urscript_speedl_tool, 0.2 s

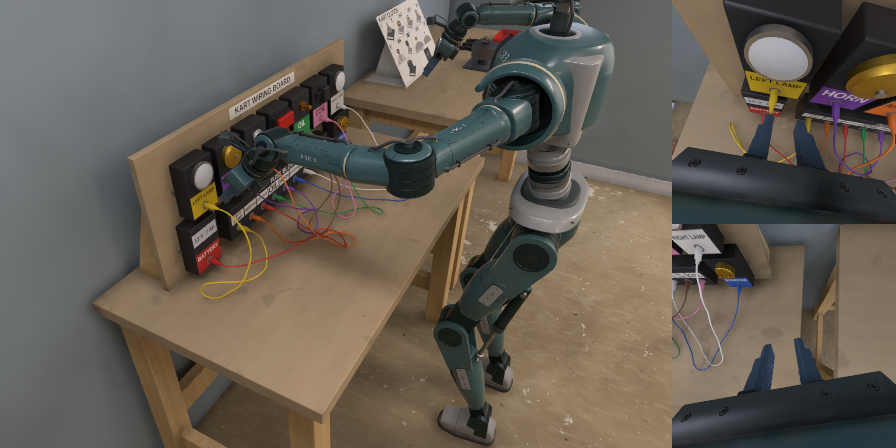R 300 602 1684, -49 86 12, 23 -1 97, 28. L -245 644 1001, -56 76 32, 50 1 86, 28. Base. Camera 882, 0 59 81, 100 1 0

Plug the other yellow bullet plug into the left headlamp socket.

speedl(in_tool([0.000, 0.000, 0.000, 0.00, 0.00, 0.00]), a=5) # right
rq_move(191) # right
speedl(in_tool([-0.087, 0.148, -0.159, -0.18, -0.23, 0.20]), a=5) # left
rq_move(191) # left
set_base([0.000, 0.000, 0.00])
